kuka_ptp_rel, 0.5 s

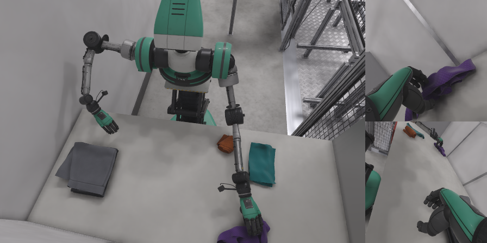R joints 43 104 -56 111 132 -48 -69, 381 -389 897, 1 1 -100, 53 85 1, 48, tips 15 16 124, 21 78 125, 4 78 125, -12 79 122, -27 81 109. L joints 49 18 -4 50 -24 -19 41, 776 425 882, 62 24 -75, -70 -26 -66, 44, tips 15 -18 124, 21 -76 125, 4 -76 125, -13 -77 122, -27 -79 109. Torso joints 244. Base. Camera 855 219 1950, -47 -16 -87, -20 98 -8

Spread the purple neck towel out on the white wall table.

R: GRIP(48.4)
L: PTP_REL {A1 4.39, A2 -1.23, A3 1.33, A4 -7.44, A5 -3.62, A6 3.39, A7 1.14}
L: GRIP(43.7)
